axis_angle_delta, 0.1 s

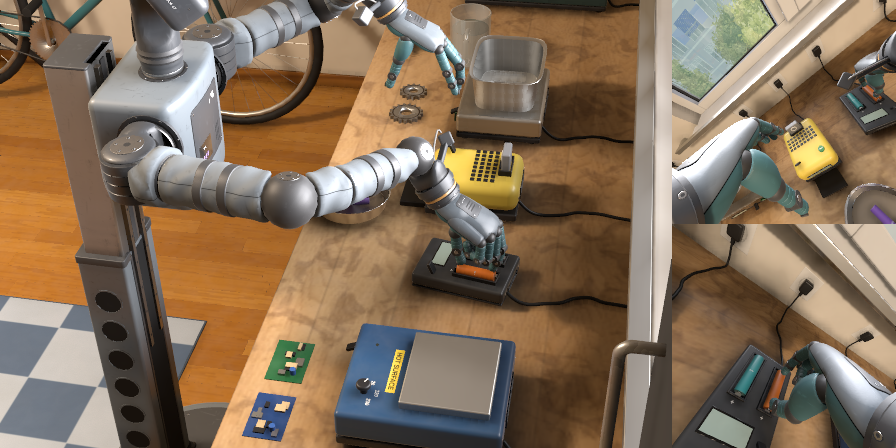R 577 -40 927, 0 0 -100, 98 -17 0, 24, tips 15 20 125, 15 74 126, 6 43 74, -10 40 66, -22 39 60. L 443 216 1104, 0 0 -100, -100 0 0, 96, tips 15 12 123, 21 -106 124, 4 -106 125, -13 -107 122, -28 -104 102. Camera 728 -1485 2102, -21 77 -60, 97 23 -5

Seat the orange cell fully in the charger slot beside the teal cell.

right position: 0.0 -0.1 2.0; rotation: -0.82 -0.57 -0.02 0.2; gripper: 4.0; thumb: 0.2 -1.3 0.0; index: -0.1 1.6 0.0; middle: 0.0 0.0 0.0; ring: 0.0 0.0 0.0; little: 0.0 0.0 0.1
left position: 0.1 0.0 0.0
